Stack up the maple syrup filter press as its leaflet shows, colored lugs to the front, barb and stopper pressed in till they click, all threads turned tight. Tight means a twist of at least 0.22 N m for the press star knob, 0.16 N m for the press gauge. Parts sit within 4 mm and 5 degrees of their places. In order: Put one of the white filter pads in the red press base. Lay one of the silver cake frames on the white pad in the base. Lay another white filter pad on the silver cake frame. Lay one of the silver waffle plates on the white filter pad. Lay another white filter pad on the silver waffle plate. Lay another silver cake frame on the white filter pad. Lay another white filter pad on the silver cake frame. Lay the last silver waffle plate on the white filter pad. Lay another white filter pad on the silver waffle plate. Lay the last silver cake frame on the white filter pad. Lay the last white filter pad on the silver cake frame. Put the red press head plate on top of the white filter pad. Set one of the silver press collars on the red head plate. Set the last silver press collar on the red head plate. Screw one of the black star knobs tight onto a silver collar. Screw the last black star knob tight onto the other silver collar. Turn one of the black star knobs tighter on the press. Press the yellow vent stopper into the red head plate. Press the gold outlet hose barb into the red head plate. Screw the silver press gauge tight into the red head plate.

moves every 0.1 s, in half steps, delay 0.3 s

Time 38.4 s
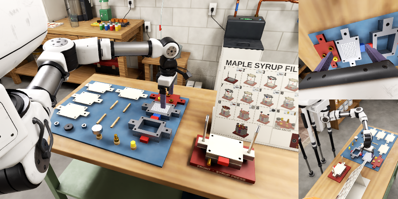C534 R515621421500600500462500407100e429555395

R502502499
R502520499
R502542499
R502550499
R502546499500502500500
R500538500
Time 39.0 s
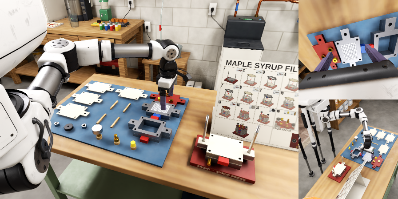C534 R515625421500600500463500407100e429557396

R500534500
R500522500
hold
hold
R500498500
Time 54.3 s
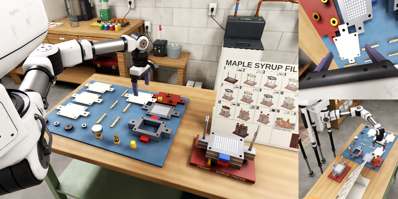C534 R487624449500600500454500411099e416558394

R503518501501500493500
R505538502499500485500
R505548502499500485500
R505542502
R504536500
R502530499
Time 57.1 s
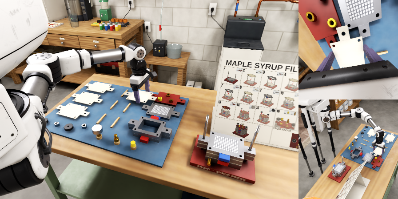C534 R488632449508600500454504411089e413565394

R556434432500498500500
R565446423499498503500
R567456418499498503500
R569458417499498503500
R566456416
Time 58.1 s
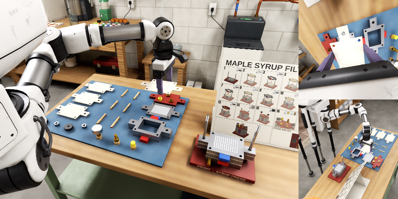C534 R516601415505600500457502410089e426544393

R572470413501498502500
R571478411498498501500
R571484411498496501500
R571490411
R573494410501498502500
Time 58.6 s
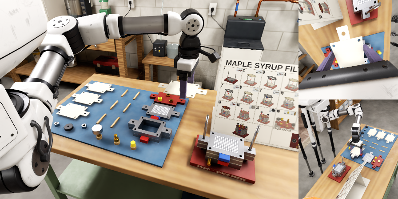C534 R532593395503600501458502409089e438539392

R573498410499498503500
R570500414499498503500
R565500418501498502500
R555504430
R544510444500498500500
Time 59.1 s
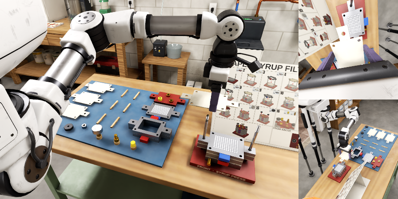C534 R550591373501600500461500408089e458536387

R531518463
R520526477
R512524488
R504514494
hold
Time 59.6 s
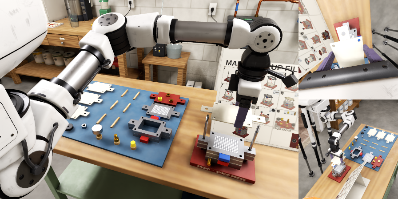C534 R561593358500600500462500408089e473536381

hold
hold
R500504500
R500508500
R500510500
R500508500
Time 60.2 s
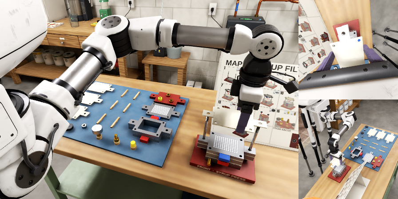C534 R562596357500600500462500408089e475538381

R498506501
R498506501
hold
hold
hold
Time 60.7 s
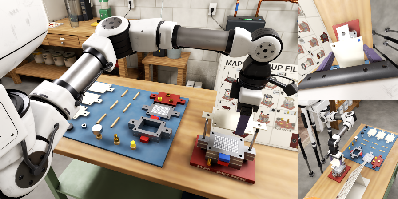C534 R562598357500600500462500408089e475538381

R500524500
R503550501
R503576501
R502586499
R498584501
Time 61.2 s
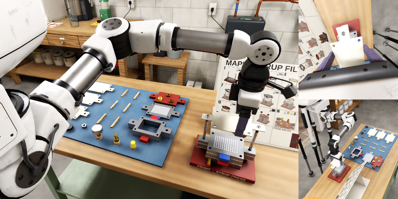C534 R562601357500600500462500408089e475539382

R498570501
R501548502
R500532500
R500516500
hold
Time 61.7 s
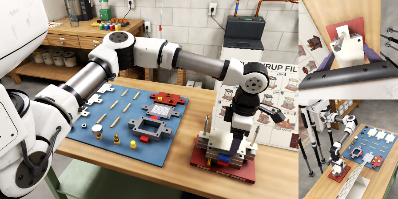C534 R562620357500600500462500408089e476548384

hold
R500500500
hold
hold
hold
R500500500500500500511
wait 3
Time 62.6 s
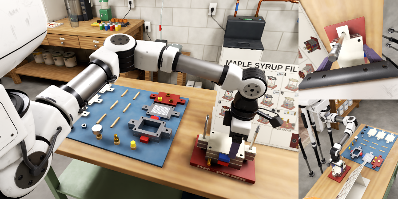C534 R562623357500600500462500408089e477550384

hold
hold
R500492500
R501472502
R501446502
R500416500
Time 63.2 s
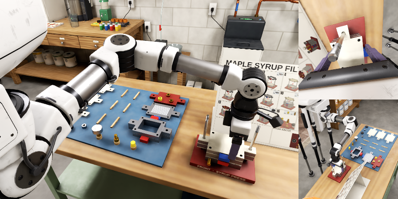C534 R562623357500600500462500408100e477550384

R499398498
R499392498
R493404503500488500500
R476428511500460500500e474468501
R457456522500434500500e458488515
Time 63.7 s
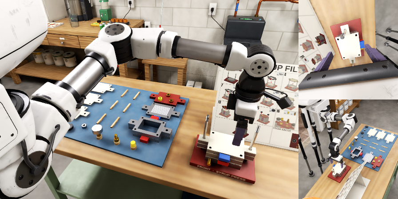C534 R562605357500600500462500408100e475543383

R444480531500422500500e442492523
R437492534500422500500e437498525
R434498533500422500500e435506526
R432500534500422500500e433506523
R433502536500420500500
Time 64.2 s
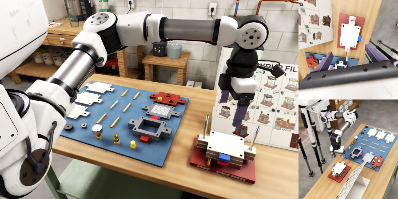C534 R553591362500600500506500400100e467536384

R433502536500420500500e431492513
R435504535498420501500e433510516
R435506535498422501500e431508513
R435508535500422500500e429496505
R434510533500420500500e428486498
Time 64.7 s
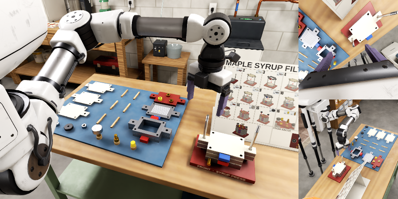C534 R536591371500600501568500427100e450535389

R434514533500420500500e434512505
R435518535500420500500e436522506
R437522534500422500500e436514499
R438526532500422500500
R439530531500422500500
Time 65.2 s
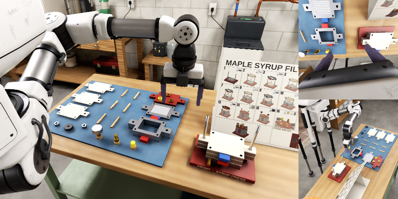C534 R520594379500600500599500487100e432536391

R441534530500420500500
R443536529500420500500
R443540529500422500500
R446542530500422500500
R447546529500428500500
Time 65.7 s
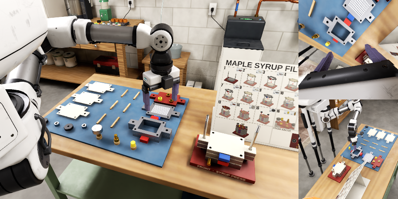C534 R504601387500600500584500554100e416537389

R448552526500448500500e458516491
R456554523500468500500
R470552516
R486538509
R495520503
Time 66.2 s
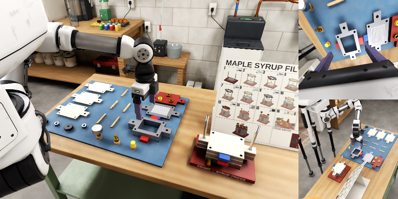C534 R491613394500600500542500591100e404537385

R498506501
hold
hold
R500516500
R500532500
R499544498
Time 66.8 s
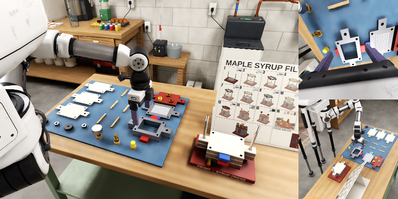C534 R488619396500600500538500592100e401541386

R498542501
R498538501
R498534501
R500528500
R500526500
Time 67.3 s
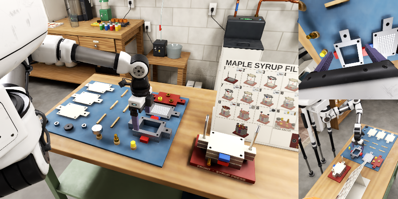C534 R488627396500600500539500592100e401544387

R500516500
hold
hold
hold
R500500500500500500478
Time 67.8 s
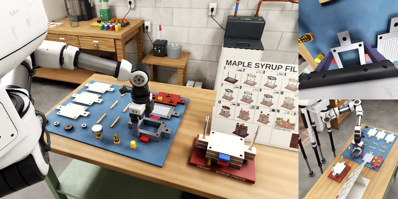C534 R488634396500600500538500592100e402548388

hold
hold
hold
hold
hold
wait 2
